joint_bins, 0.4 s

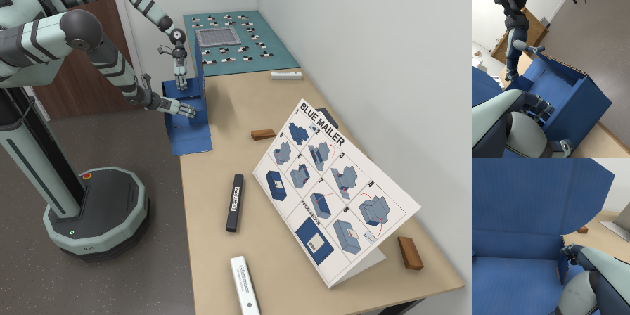R joints 113 15 23 113 1 44 22, 526 -75 844, 22 59 -77, 92 -39 -3, 81, tips 13 -31 88, 19 109 91, 2 112 90, -10 111 88. L joints 106 19 21 74 -16 -40 -92, 539 121 833, 0 -2 -100, 1 100 -2, 39, tips 13 -17 104, 18 -69 105, 3 -68 105, -10 -65 102. Torso joints 720. Base. Camera 598 -1027 1511, 12 69 -71, 99 -16 1

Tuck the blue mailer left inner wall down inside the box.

128 128 128 128 128 128 128 255 128 128 128 127 128 126 129 127 128 128 128 128 134 114 119 132 141 136 130 89 128 125 128 128 131 128 128 132 128 128 129 128 128 128 128 128
